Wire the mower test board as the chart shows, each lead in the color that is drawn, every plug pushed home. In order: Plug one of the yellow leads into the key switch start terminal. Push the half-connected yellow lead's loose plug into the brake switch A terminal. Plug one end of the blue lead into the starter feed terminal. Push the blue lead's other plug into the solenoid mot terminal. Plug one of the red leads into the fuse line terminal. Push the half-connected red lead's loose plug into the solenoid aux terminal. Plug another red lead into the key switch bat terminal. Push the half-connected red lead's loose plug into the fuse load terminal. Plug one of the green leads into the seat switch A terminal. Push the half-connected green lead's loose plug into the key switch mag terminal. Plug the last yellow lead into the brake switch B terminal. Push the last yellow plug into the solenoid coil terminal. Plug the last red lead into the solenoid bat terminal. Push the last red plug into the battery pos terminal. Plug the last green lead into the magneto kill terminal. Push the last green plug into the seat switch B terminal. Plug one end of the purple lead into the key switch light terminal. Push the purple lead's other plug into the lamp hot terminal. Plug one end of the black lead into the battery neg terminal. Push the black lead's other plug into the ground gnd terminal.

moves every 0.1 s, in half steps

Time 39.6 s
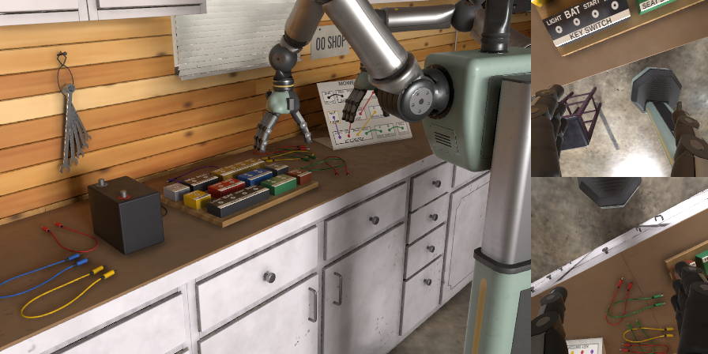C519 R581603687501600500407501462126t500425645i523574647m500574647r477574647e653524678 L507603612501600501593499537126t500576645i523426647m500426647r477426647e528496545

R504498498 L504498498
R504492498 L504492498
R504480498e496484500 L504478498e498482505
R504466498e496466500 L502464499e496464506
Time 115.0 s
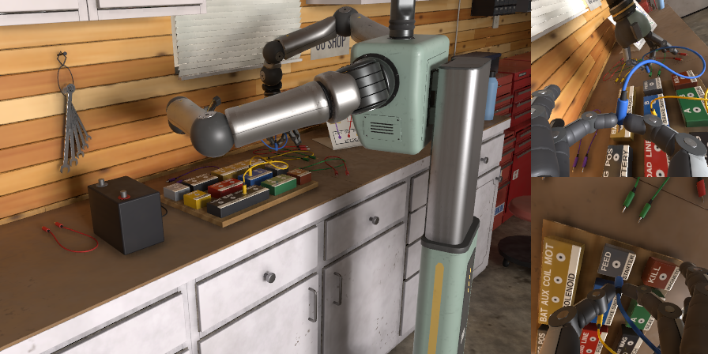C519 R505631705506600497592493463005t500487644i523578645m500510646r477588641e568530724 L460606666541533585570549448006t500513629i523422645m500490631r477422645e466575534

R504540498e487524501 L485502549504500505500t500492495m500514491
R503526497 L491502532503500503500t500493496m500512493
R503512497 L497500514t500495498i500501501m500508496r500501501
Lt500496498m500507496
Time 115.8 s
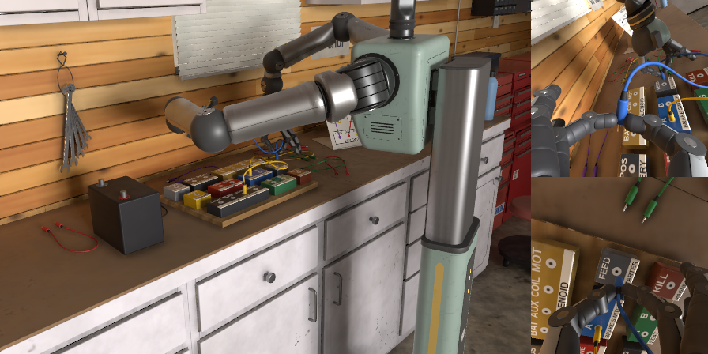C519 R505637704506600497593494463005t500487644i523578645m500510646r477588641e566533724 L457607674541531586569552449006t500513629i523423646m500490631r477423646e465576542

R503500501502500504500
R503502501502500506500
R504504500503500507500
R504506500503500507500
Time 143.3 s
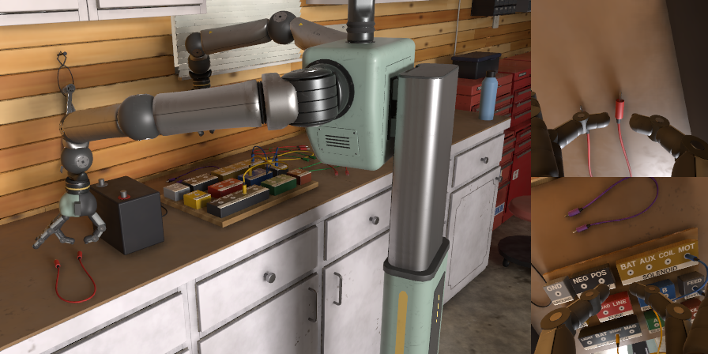C519 R444616698505600503583494556023t500479645i523602629m500519646r477601631e512529672 L370658568489599497595511528021t500520629i523400632m500482630r477398629e431563523

L497538499501498502500
L502532499
L502520499t500497500i500497497m500502500
L504512498t500497499m500502499r500501501
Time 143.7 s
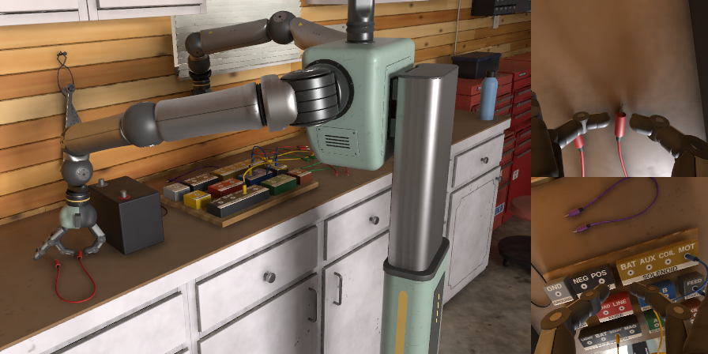C519 R444616698505600503583494556023t500479645i523602629m500519646r477601631e512529672 L369665568489599497595511529020t500520629i523401632m500482630r477398629e432568526

L504506500t500495499i500499499m500505498r500504503
Lt500494498i500502501m500509496r500506505
Lt500492496i500504503m500513493r500506505
Lt500492497i500505504m500511494r500506505
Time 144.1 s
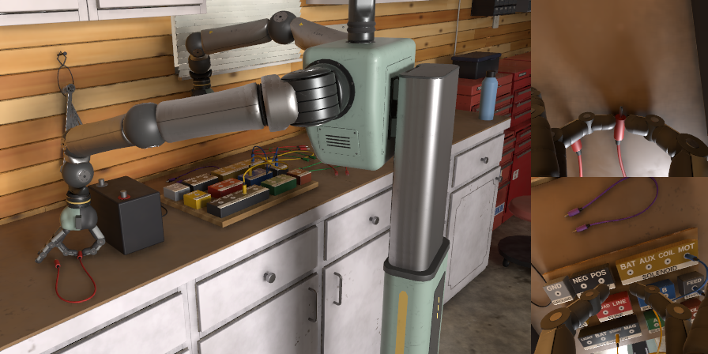C519 R444616698505600503583494556023t500479645i523602629m500519646r477601631e512529672 L369666568489599498595511529007t500514626i523406636m500489627r477403633e432568527

L501498497t500493498i500504503m500509496r500506505
R503498490499498503500 L504490498t500493498r500507505
R501494480496494506500 L504480498t500493498i500502501m500510496r500507504
R499492466492490512500 L506464498500504500500t500492497m500512494r500507504
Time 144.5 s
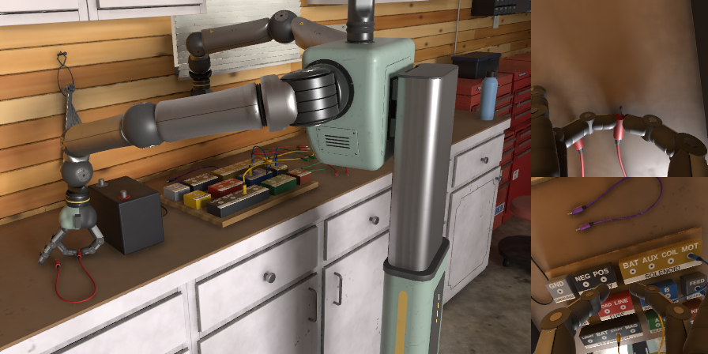C519 R444616696503600502581497558023t500479645i523602629m500519646r477601631e514528673 L369665568489599498595512529006t500512627i523410639m500489629r477410639e432567526

R496488454488488518500 L507450497504508500500i500501501m500513493r500507504
R492484443485484521500 L511440495510520503500t500492496i500504502r500507504
R488484434481480523500 L512436493514534503500
R488484427482480525500 L515436489521548504500e502466415
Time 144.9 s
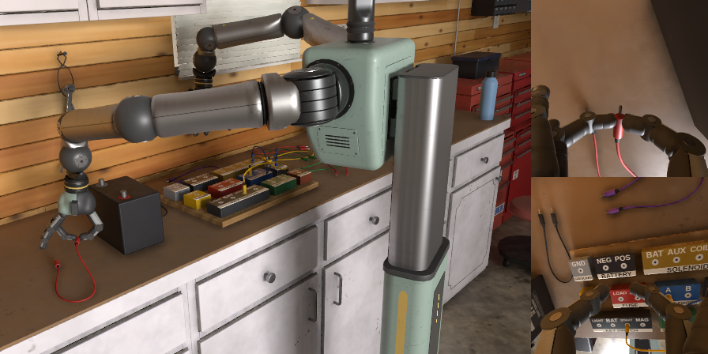C519 R441613683489599490573515567023t500479645i523602629m500520646r477601631e524526682 L370653567487599506598512514005t500512628i523414642m500489629r477418643e431561513

R487486430483480526500 L516440487529560508500i500504502m500514492r500503501e509472399
R487486432485480528500 L518446486531566511500e516482403
R487486432485482528500 L519448488530568516500i500504502r500503501
R485484433485482528500 L520450490531570522500
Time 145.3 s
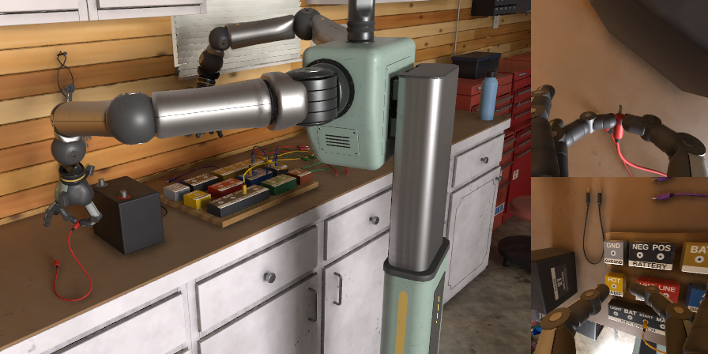C519 R437610669474594478559534573023t500479645i523602629m500520646r477601631e533529690 L373642565488595529595520476005t500512628i523417643m500489630r477421645e435556491

R485486433487480527500 L521452489529570529500i500503501
R485486431489482526500 L519454488526566533500
R487486430492482527500 L519456488526564537500i500503501m500514491
R487486430493482526500 L521458489524564542500
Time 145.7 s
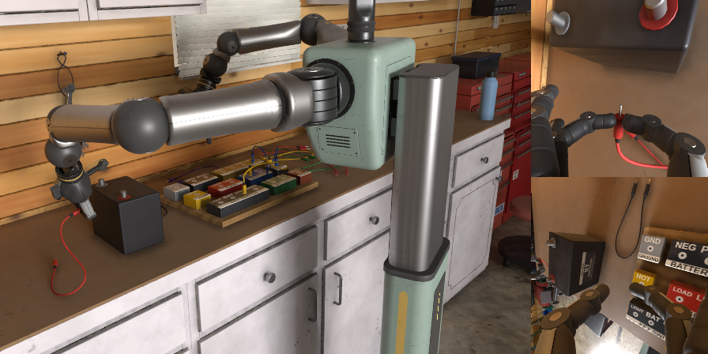C519 R433607651458584464538552577023t500479645i523602629m500520646r477601631e537534694 L377630563489582556559551437005t500512628i523421645m500489630r477422645e442556474

R485484433495484526500 L521460489523562545500
R485486433495486524500 L520462490520558548500
R485486433496486523500 L520464490517554553500
R485486431499486524500 L522466491516552556500
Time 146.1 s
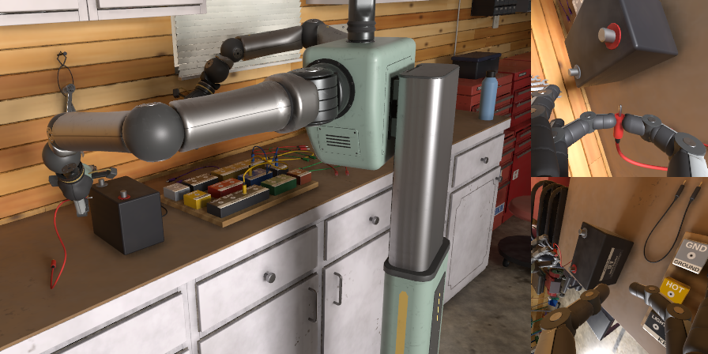C519 R429604636449574457519559579023t500479645i523602629m500520646r477601631e537537695 L381622561490569572505573432005t500512628i523422645m500489630r477422645e450556463

R484484429501486523500 L522468491516550560500
R485484431500486522500 L522472491512548562500
R483484431502486521500 L522474491511546565500
R483486431504488520500e471500482 L520476492509542565500
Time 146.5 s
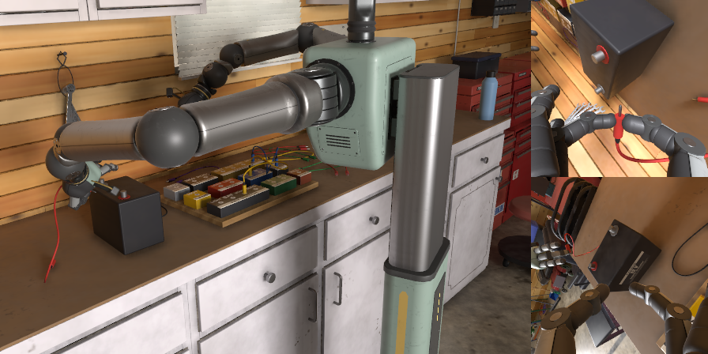C519 R424600620442566451500559580023t500479645i523602629m500520646r477601631e532540692 L386615559490556582448567448005t500512628i523422645m500489630r477422645e457556455

R483486431504490520500 L522478491508538568500
R485484431506490519500 L522480491509536570500
R485482431506490519500 L522482491507534571500
R484484429507490517500 L523486493506530573500
